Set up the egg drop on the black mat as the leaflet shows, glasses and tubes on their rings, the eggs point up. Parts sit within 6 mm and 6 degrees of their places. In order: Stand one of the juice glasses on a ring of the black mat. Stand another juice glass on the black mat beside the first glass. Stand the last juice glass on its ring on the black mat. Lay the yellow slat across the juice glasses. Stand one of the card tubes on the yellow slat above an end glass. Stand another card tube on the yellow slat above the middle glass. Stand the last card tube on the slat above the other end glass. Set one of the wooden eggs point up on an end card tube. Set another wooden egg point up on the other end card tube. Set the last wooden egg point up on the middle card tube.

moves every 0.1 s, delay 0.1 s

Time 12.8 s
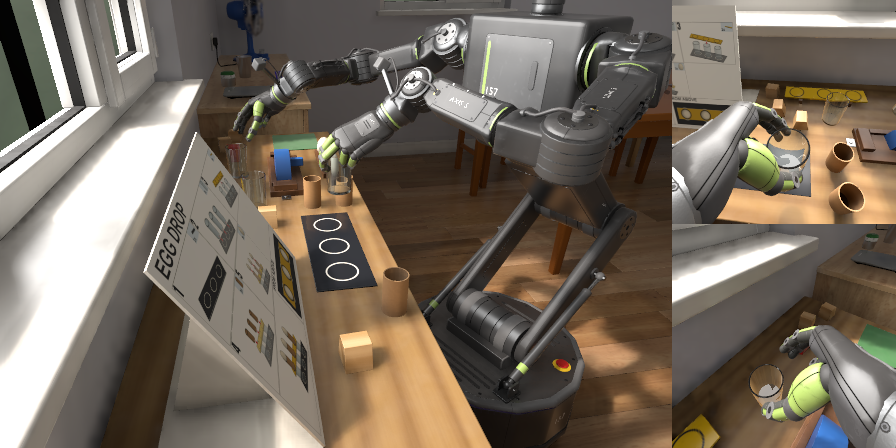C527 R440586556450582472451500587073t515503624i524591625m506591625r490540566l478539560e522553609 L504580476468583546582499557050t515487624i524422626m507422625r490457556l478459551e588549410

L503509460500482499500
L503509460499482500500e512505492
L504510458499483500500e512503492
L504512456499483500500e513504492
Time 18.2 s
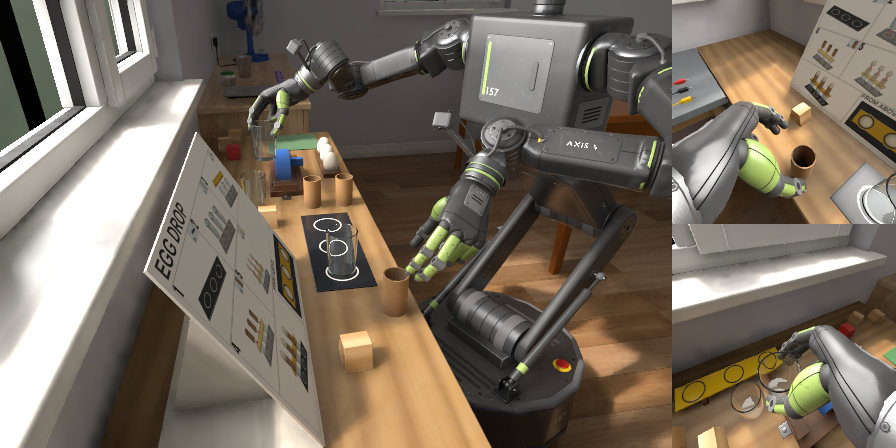C527 R463572511469583453416499555050t515513624i524579625m506578625r490541557l478541551e512560589 L535590401445583507514501599073t515497624i524409626m506409626r490459566l479461559e634550390

R527500460500482500500
R527500459500482500500 L501499500
R527501458500482500500
R528502458500482500500e495506477
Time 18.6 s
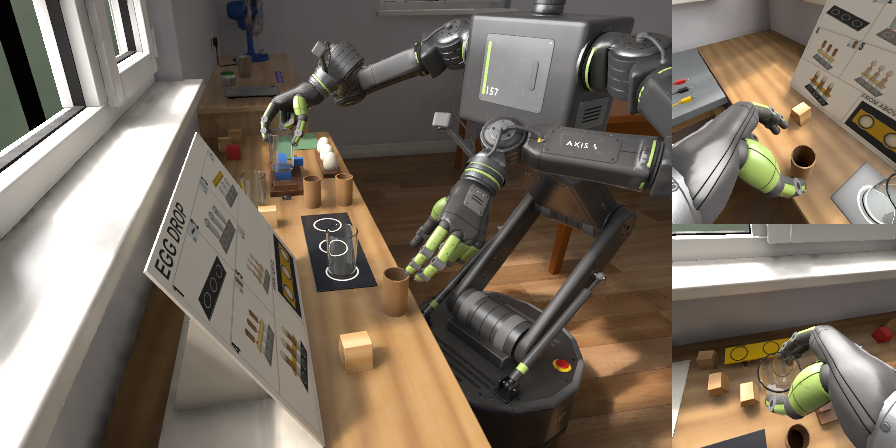C527 R476573493482583447405499530050t515513624i524579625m506578625r490543556l478542550e510564580 L535590401445583507514501599073t515497624i524409626m506409626r490459566l479461559e634550390

R528504458500483500500e495504476
R528506458500484500500
R527509458500484500500
R527513459500486500500
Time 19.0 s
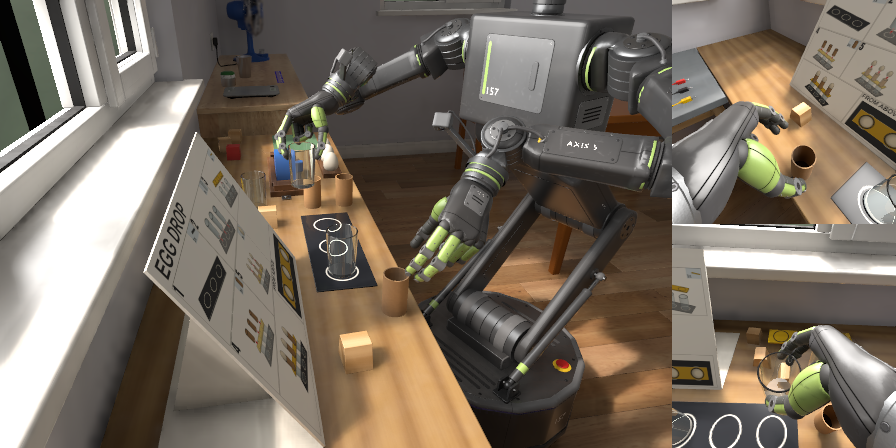C527 R487575477495583445400499508050t515513624i524579625m506578625r490543556l478542550e509566571 L535590401445583507514501599073t515497624i524409626m506409626r490459566l479461559e634550390

R526518461500488500500
R524524465500491500500
R518527475499495500500e507513484
R512527484e507511491
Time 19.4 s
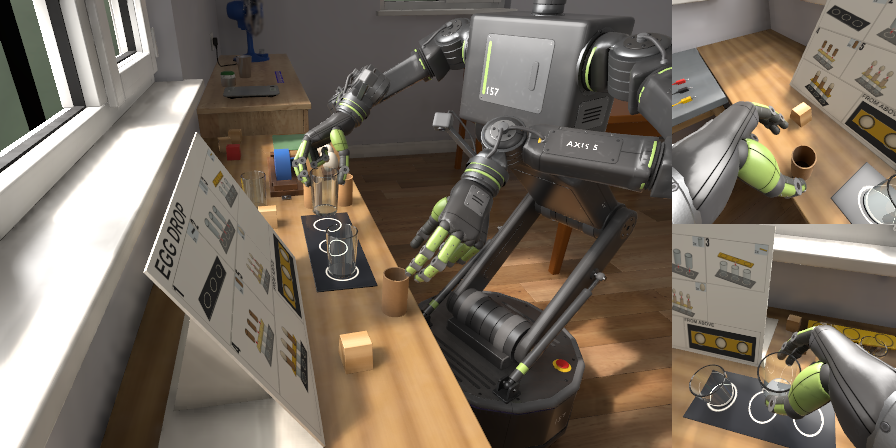C527 R498583460505584445400499490050t515513624i524579625m506578625r490543556l478542550e511572559 L535590401445583507514501599073t515497624i524409626m506409626r490459566l479461559e634550390

R506522493
R503516498500500500500
R500508501
hold
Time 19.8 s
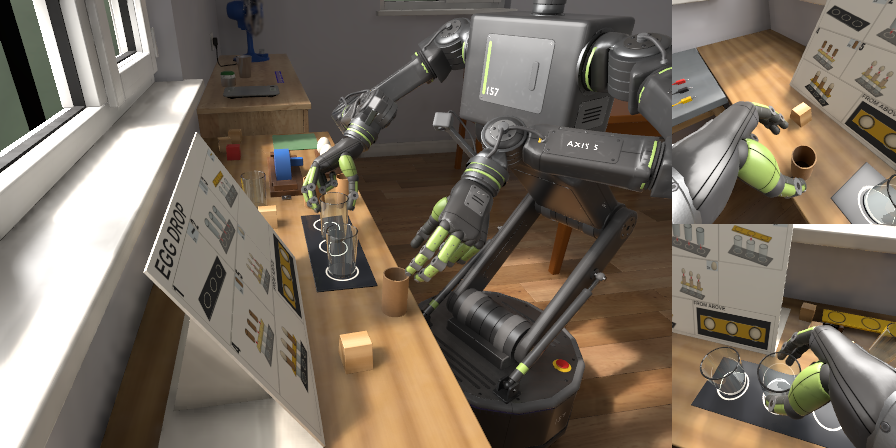C527 R502594455506583445401499489050t515513624i524579625m506578625r490543556l478542550e514576557 L535590401445583507514501599073t515497624i524409626m506409626r490459566l479461559e634550390

hold
hold
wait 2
R500498502 L500499502
hold
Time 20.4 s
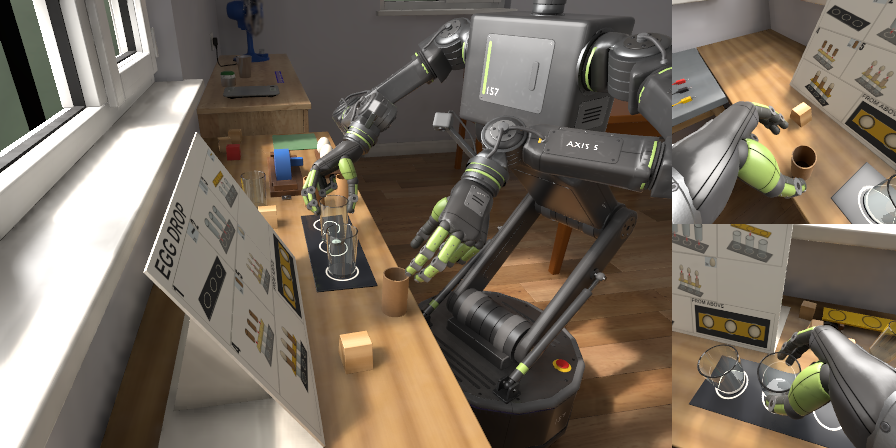C527 R502594455506583445401499489050t515513624i524579625m506578625r490543556l478542550e514576558 L535590401445583507514501599073t515497624i524409626m506409626r490459566l479461559e634550390

R500499502
hold
hold
R501503500
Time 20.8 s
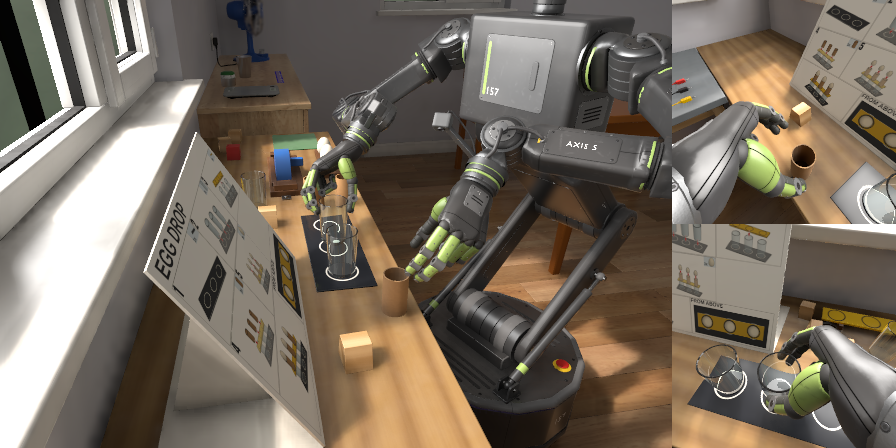C527 R501594455506583445401499489050t515513624i524579625m506578625r490543556l478542550e514576558 L535590401445583507514501599073t515497624i524409626m506409626r490459566l479461559e634550390

R501507499499500499500
R501508499
R500506501
R500503501
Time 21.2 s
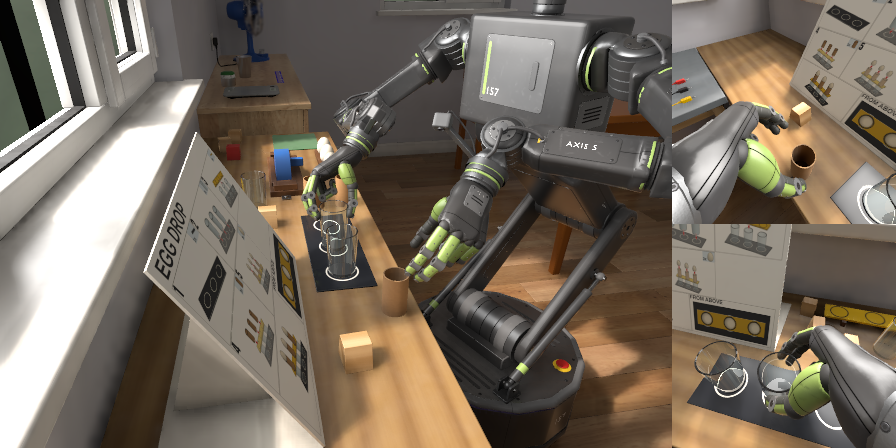C527 R502598455507583444401500489050t515513624i524579625m506578625r490543556l478542550e515578558 L535590401445583507514501599073t515497624i524409626m506409626r490459566l479461559e634550390

R500501501
R501500501
hold
hold
hold
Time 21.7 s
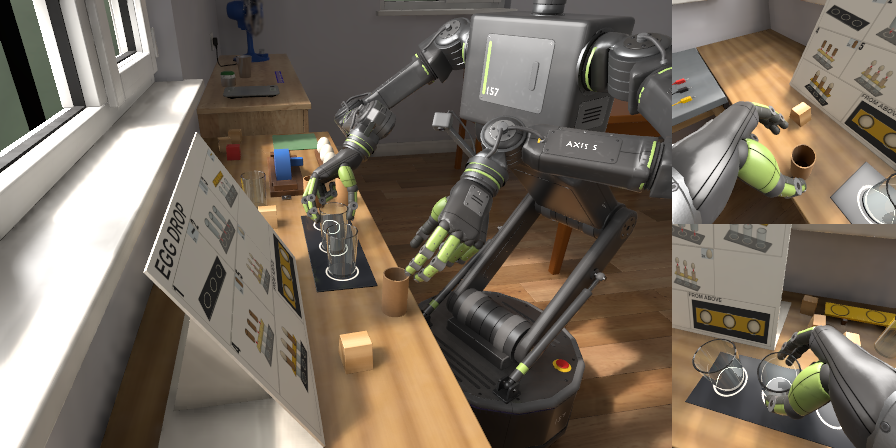C527 R502598455507583444401500489050t515513624i524579625m506578625r490543556l478542550e515578559 L535590401445583507514501599073t515497624i524409626m506409626r490459566l479461559e634550390

hold
R500500501t502510499i500496500m500496499
Rt501503500i500499500m500499500
Rt500499500i500501500m500501500
Rt499497500i500503500m500503500
R500498501t499495500i500505500m500505500
R501496501t499489500i500512500m500512500r500498504l500498504
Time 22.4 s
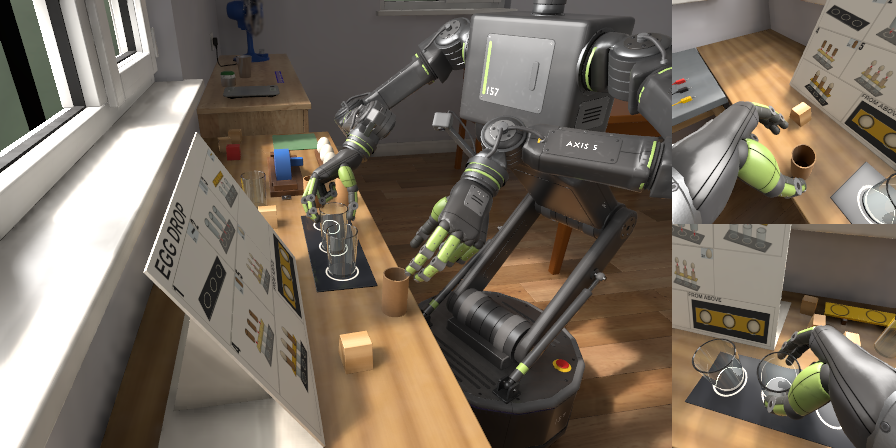C527 R502598455507583444401500489055t515511625i524581626m506580625r490543556l478542550e515578559 L535590401445583507514501599073t515497624i524409626m506409626r490459566l479461559e634550390

R501486500t500492500i500509500m500510500r500499504l500499503
R499477502r500498507l501498506
R493476510500501500500r500500504l501499502
R485480520500504500500r500500504l501498503e492487514
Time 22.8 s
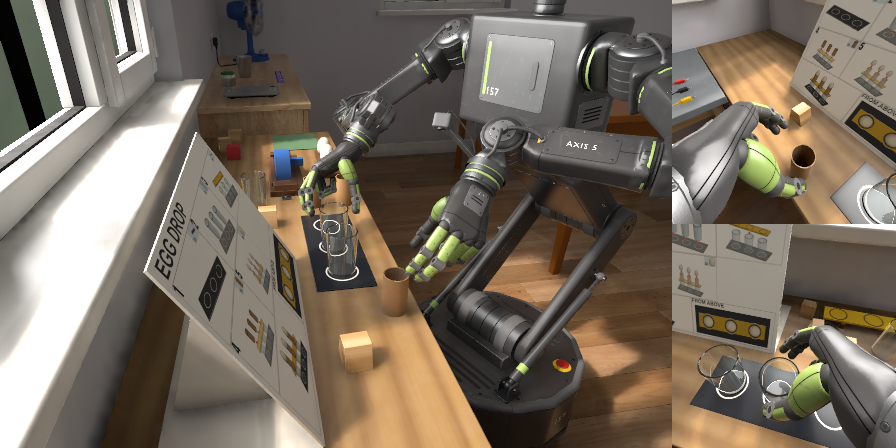C527 R501592456506583444401500489073t515502625i524590626m506591625r490541561l478540555e513576559 L535590401445583507514501599073t515497624i524409626m506409626r490459566l479461559e634550390

R477486530500508500500r500500502l501499503
R472491537500511500500t500501500r500500502
R471495539500514500500r500500502 L500499501
R472496538499516501500l500500501
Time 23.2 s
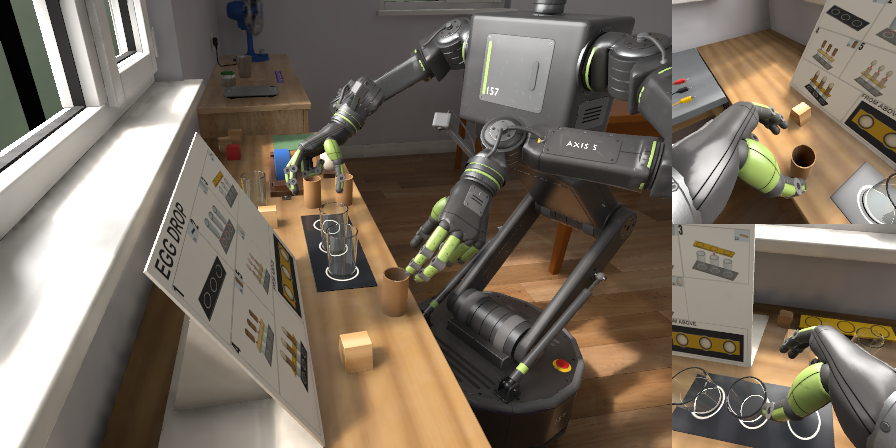C527 R490587469499583444400500502073t515502624i524590626m506591625r490541564l479539558e512572569 L535590402445583507514501599073t515497624i524409626m506409626r490459566l479461559e634550390

R472497537499516501500r500499501e501493522
R472497537500517500500r500499501e500492520
R472497537500517500500e501493517
R471498537500516500500e502494517
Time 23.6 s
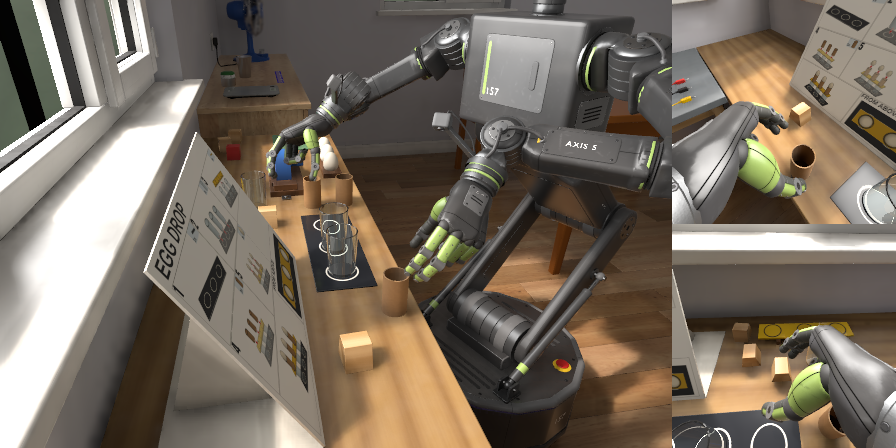C527 R477586485485582445404500527073t515503624i524590626m506591625r490540566l479538559e512569578 L535590402445583507514501599073t515497624i524409626m506409626r490459566l479461559e634550390

R471498537500515500500e502494517
R472498537500514500500e503493517
R475499533500511501500e503493516
R480499527500507501500
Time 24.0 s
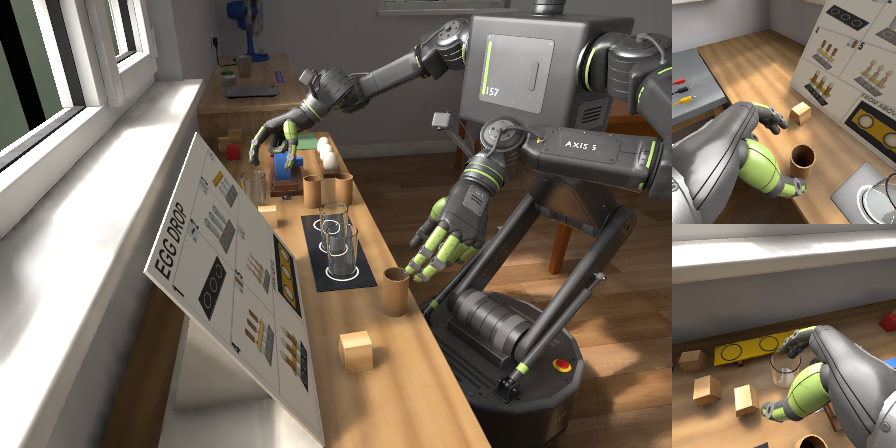C527 R463585500473582450412500547073t515503624i524591626m506591625r490540566l479538559e513566586 L535590402445583507514501599073t515497624i524409626m506409626r490459566l479461559e634550390

R488501517500504500500
R495501508
R498501502
hold
